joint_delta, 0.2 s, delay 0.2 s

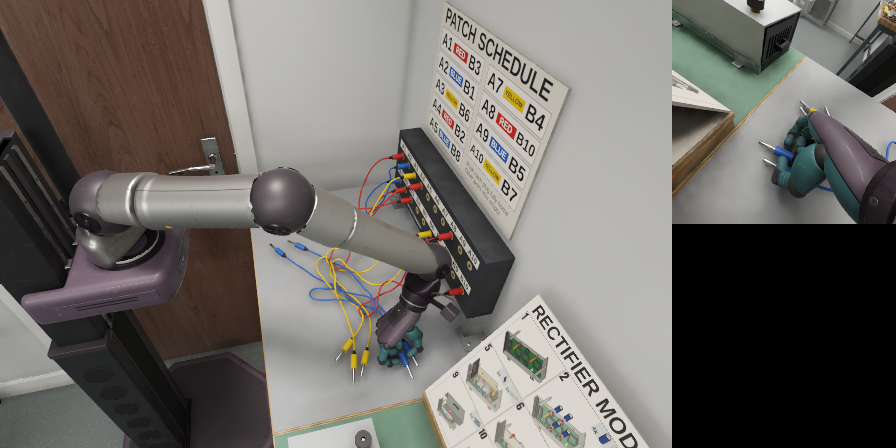R joints 28 78 27 57 129 -78 5, 575 -236 6, 21 -24 -95, -97 -17 -17, 8, tips 18 31 106, 18 64 108, 6 44 74, -10 40 66, -22 39 60. Torso joints 804. Base. Camera 346 -642 836, 15 71 -69, 98 -22 -1

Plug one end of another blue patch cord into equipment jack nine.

R498511498491498504500501t500500500i500500500m500500500r500500500l500500499 B500500500
